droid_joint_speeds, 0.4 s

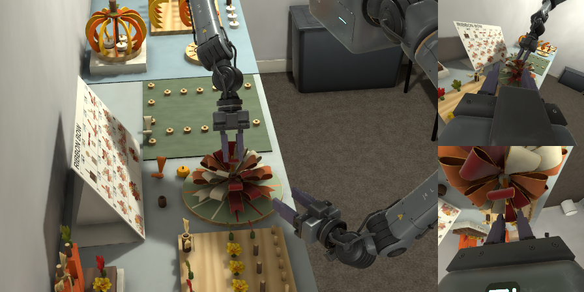R joints 66 38 -113 115 -20 -24 67, 341 -2 142, 15 59 -80, -97 25 0, 28. L joints -6 76 -54 99 17 59 44, 317 283 221, 33 -95 -1, -95 -33 -1, 49. Torso joints 737. Base. Camera 838 1339 1255, -26 -76 -60, -94 34 -2

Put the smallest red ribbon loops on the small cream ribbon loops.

[-0.07, -0.06, -0.08, -0.15, 0.15, 0.04, -0.10, 0.78, 0.00, 0.00, 0.00, 0.00, 0.00, 0.00, 0.00, 0.48, -0.001, 0.000, 0.000, 0.000]
